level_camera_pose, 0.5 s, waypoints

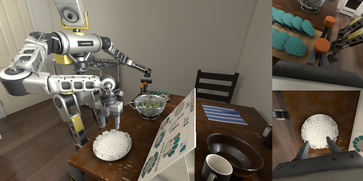R -115 367 485, 0 100 0, 96 0 -27, 58. L 91 432 1165, -19 63 -76, -97 0 25, 15. Base. Camera 484, 0 37 93, 100 -1 0
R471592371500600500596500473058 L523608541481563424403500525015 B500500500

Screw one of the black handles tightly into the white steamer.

R472588377504600500596496473058 L523603540480562424403500526000
